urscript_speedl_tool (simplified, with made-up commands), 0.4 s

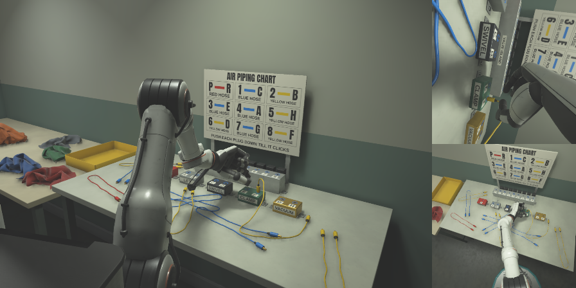R 144 501 1142, 87 49 0, 2 -3 100, 10, tips 24 44 154, 25 89 157, 9 61 105, -14 57 94, -30 56 85. Base. Camera 596, 0 30 95, 100 -1 0

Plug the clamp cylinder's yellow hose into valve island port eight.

speedl(in_tool([0.030, -0.004, -0.121, -0.14, 0.01, -0.09]), a=5)
rq_move(251)
set_thumb([0.004, 0.013, 0.002])
set_index([0.001, -0.017, -0.002])
set_middle([0.000, 0.000, 0.000])
set_ring([0.000, 0.000, 0.000])
set_little([0.000, 0.000, 0.000])
set_base([0.000, 0.000, 0.000])
